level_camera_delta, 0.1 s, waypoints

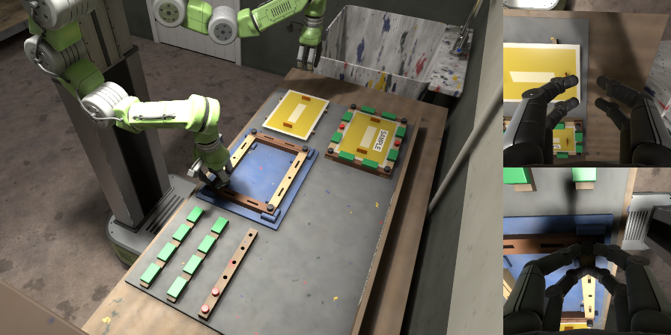R -95 754 677, 6 99 12, -89 0 45, 12, tips 18 -14 144, 18 14 145, -18 6 146, -18 -5 146. L 205 677 1149, 2 100 -1, 45 0 89, 24, tips 18 20 146, 18 -20 147, -18 -20 147, -18 20 147. Base. Camera 813, 0 72 69, 100 0 0

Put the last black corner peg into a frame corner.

R500496500500501500507t500497500i500503500m500502499r500496499 L512564440496500492501t500500501i500500500m500500500r500500500 B501500500
